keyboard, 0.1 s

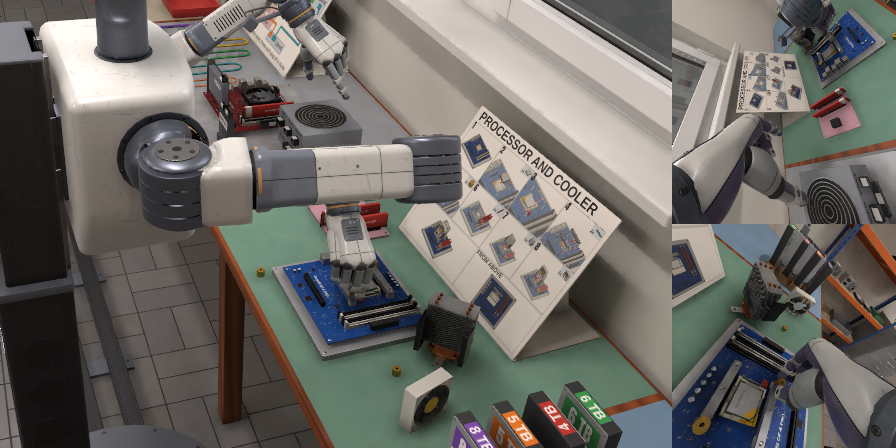R 115 953 1204, 0 100 -1, 31 -1 -95, 2, tips 15 35 125, 16 59 126, 6 45 64, -10 43 57, -22 41 52. L 47 766 1637, 25 94 23, -69 0 73, 65, tips 15 7 124, 15 -101 125, 6 -44 74, -10 -40 66, -21 -39 60. Camera 1008, 5 56 83, 100 -8 0

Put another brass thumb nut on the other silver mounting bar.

R> w1 x2 L> x1
